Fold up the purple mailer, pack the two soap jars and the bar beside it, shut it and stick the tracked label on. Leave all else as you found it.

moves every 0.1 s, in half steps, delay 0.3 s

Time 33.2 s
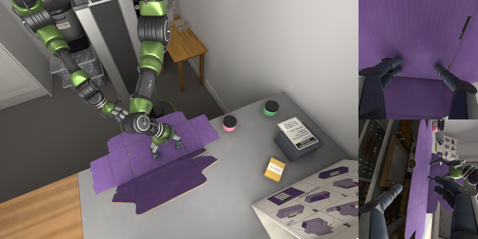C556 R422681370581534453529406483065t500458645i512541647m488541647e343589445 L469683334503599488592502540067t500543646i512460646m488459647e467594410

R520492456
R518474466501494503500
R513460477503488503500 Li500498501
R511446483504482506500
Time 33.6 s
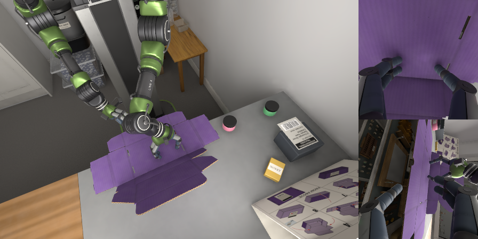C556 R424681366581534453529406483065t500458645i512541647m488541647e348591443 L469683334503599488592502540067t500542646i512459647m488459647e467594411

R512438481503476508500
R516434472504472510500
R522434461504468510500
R529438449504468512500t500506500 Li500498501
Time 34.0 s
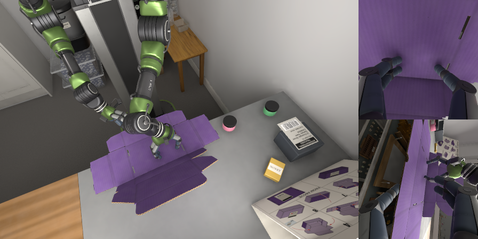C556 R426675362583537459533407483068t500455645i512541647m488541647e352591446 L469683334503599488592502540066t500542646i512459647m488459647e467594411

R534446436502468512500t500507500
R540462428502470516500t500508500
R544476423501472518500t500508500
R546496422502472522500t500508500
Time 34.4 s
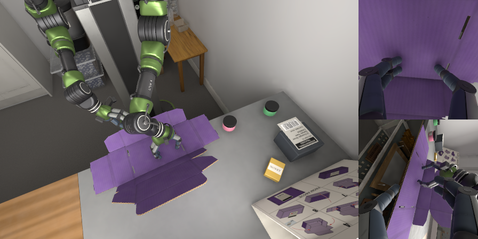C556 R429665357587543475541410487070t500454645i512541647m488541647e358594441 L469683334503599488592502540066t500542646i512459647m488459647e467594410

R548510424503474525500t500508500
R545524430502478527500
R542536439500484526500 Lt500497500
R535542451500490522500
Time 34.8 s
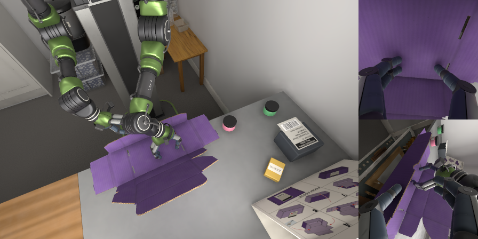C556 R435662346584553489552415493066t500458646i512541647m488541647e364600425 L469683334503599488592502540066t500542646i512459647m488459647e467594410

R527540464499494519500t500501500
R519528475t500498501
R515518484t500494501
R506494502497496490500t500490502
